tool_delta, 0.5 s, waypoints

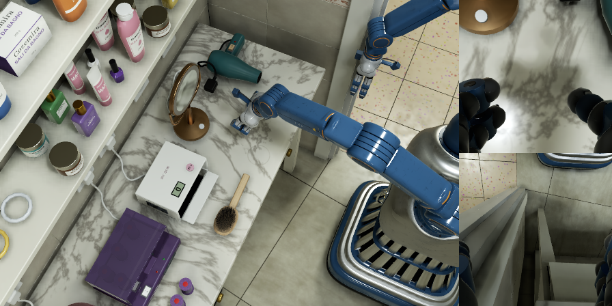R 392 1542 1003, 0 100 0, -43 0 -90, 115, tips 0 -72 116, 15 70 117, -15 70 117. L 1 1475 829, -36 88 33, 47 -13 87, 58, tips 0 40 115, 15 -40 117, -15 -40 117. Camera 1577, -3 90 43, 100 3 0

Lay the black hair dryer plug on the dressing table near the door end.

R500500500 L568571564486547502497t500499500i500502500m500502500
